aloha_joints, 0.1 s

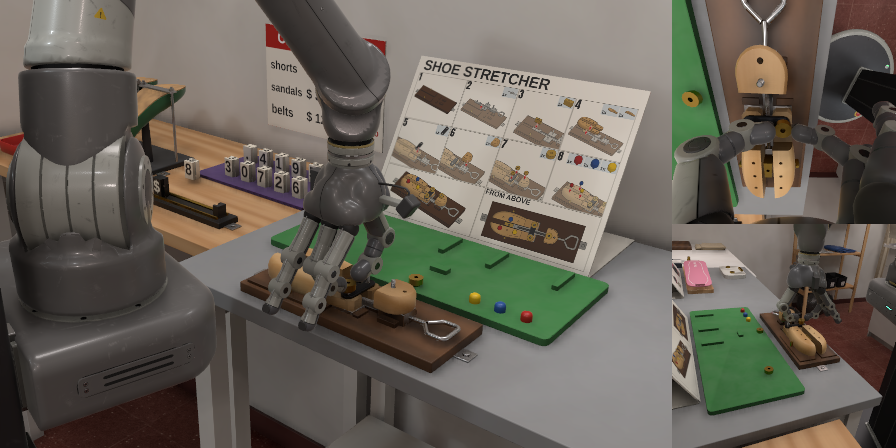R joints -59 18 -58 138 17 41 135, 408 31 54, 0 0 -100, -97 -23 0, 18, tips 0 -22 157, 30 112 167, 0 19 159, -30 115 166. Torso joints 744. Camera -159 -745 547, 53 75 -39, 82 -57 1
[-1.034, 0.323, -1.017, 2.405, 0.299, 0.719, 2.358, 0.12, 0.000, -0.022, 0.157, 0.030, 0.112, 0.167, 0.000, 0.019, 0.159, -0.030, 0.115, 0.166, 0.744]

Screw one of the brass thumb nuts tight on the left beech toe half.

[-0.928, 0.280, -0.895, 2.404, 0.215, 0.692, 1.999, 0.12, 0.000, -0.022, 0.157, 0.030, 0.115, 0.165, 0.000, 0.019, 0.159, -0.030, 0.116, 0.164, 0.744]
